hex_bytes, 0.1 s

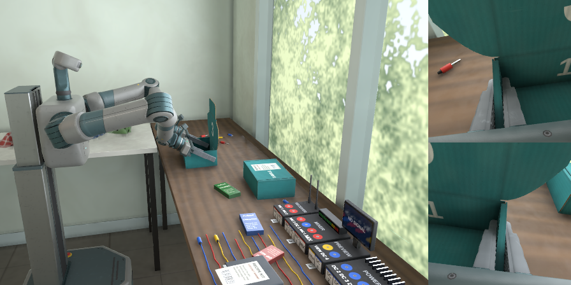R -13 610 1688, 86 48 14, 16 0 -99, 10. L -50 610 1914, 87 47 14, 16 0 -99, 10. Base. Camera 655, 0 30 95, 100 1 0

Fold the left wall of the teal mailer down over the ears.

800800800800800800EE0800800800800800800EDF800800800
